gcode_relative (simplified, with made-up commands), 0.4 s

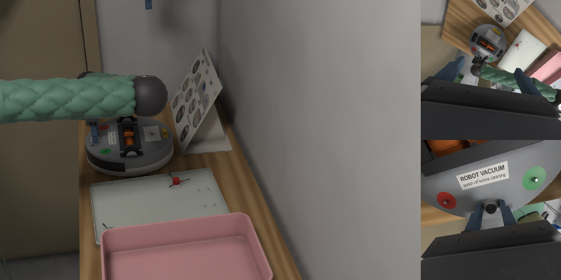R 604 137 865, 0 0 -100, -34 -94 0, 38. L 796 87 1347, 0 0 -100, 0 -100 0, 110. Camera 51 -1668 1921, 43 75 -50, 87 -50 0

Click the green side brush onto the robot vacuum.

T1 G91 G1 X-9.7 Y-35.9 Z45.7 A0.0 B0.0 C0.0 S41.2
T2 G91 G1 X0.4 Y0.1 Z-0.2
